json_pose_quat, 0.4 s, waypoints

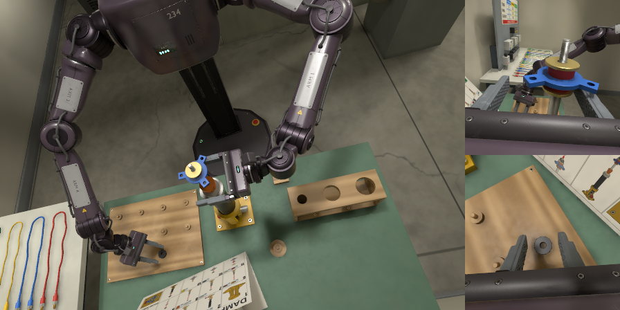R 626 -344 762, 29 49 -82, 86 -51 0, 44. L 563 -37 1133, -10 -99 -4, -100 10 0, 95. Base. Camera 820 118 1745, -44 -8 -89, 25 94 -21
{"right": {"position": [0.626, -0.344, 0.762], "rotation": [0.149, -0.829, -0.470, -0.262], "gripper": 0.044}, "left": {"position": [0.563, -0.037, 1.133], "rotation": [0.515, 0.484, -0.533, 0.466], "gripper": 0.095}, "base": [0.000, 0.000, 0.000]}

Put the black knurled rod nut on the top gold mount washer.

{"right": {"position": [0.627, -0.344, 0.731]}, "left": {"position": [0.563, -0.037, 1.132], "rotation": [0.515, 0.483, -0.532, 0.466]}}
